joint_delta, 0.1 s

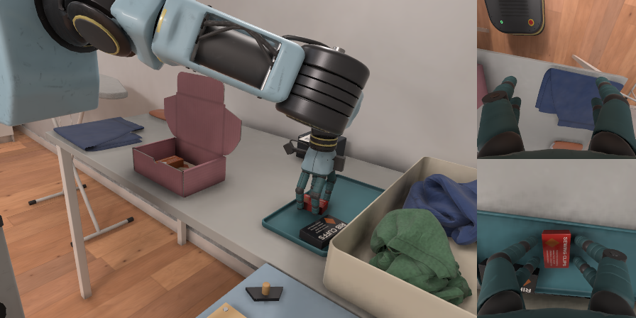R joints 43 67 -61 88 74 -75 21, 455 -412 24, -1 0 -100, 100 -5 -1, 53, tips 18 -35 131, 19 34 131, -19 35 131, -19 -35 131. L joints 41 87 -46 130 84 -87 -48, 359 329 166, 1 1 -100, 0 100 1, 112, tips 19 66 131, 19 -67 131, -19 -67 131, -19 66 131. Torso joints 707. Base. Camera -243 -605 404, 80 47 -38, 52 -85 5

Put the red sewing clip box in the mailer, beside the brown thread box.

R497499499500498505501499t500500500i500500500m500500500r500500500 Lt500500500i500500500m500500500r500500500 B500500500
